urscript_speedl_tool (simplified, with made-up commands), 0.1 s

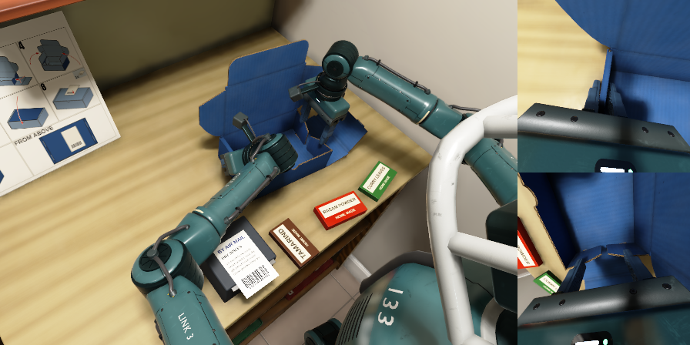R 223 677 642, -2 100 1, -56 -2 83, 70. L 22 719 549, -41 79 46, 86 15 50, 15. Base. Camera 758, 10 80 59, 99 -13 0

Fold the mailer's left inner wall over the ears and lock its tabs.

right: speedl(in_tool([0.000, 0.000, 0.000, 0.00, 0.00, 0.00]), a=5)
right: rq_move(92)
left: speedl(in_tool([-0.043, 0.012, 0.056, 0.00, 0.00, 0.00]), a=5)
left: rq_move(225)
set_base([0.000, 0.000, 0.00])
